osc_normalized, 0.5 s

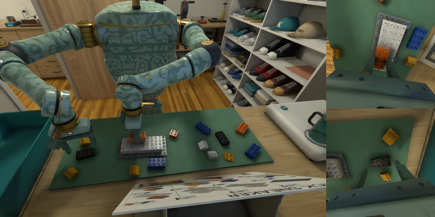R 522 -233 898, 0 0 -100, 19 -98 0, 77. L 494 -31 909, 0 0 -100, 100 -4 0, 30. Base. Camera 880 21 1366, -75 9 -65, 12 99 0

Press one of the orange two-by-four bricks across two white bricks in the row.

[0.000, 0.000, 0.000, 0.000, 0.000, 0.000, -0.41, 0.009, 0.009, -0.004, 0.000, 0.000, 0.000, 1.00, 0.000, 0.000, 0.000]
